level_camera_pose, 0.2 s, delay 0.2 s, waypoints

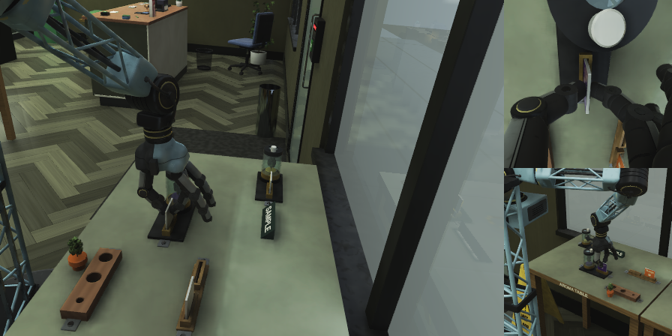R -155 516 766, 10 99 2, 99 -10 -7, 0, tips 0 -13 175, 30 95 176, 0 9 178, -30 95 176. Camera 1446, 4 46 89, 100 -8 0
R461629442510599502599490493000t500500500i500500500m500500500r500500500

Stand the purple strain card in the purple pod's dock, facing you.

R461631442510600501599490493000t500512495m500479490
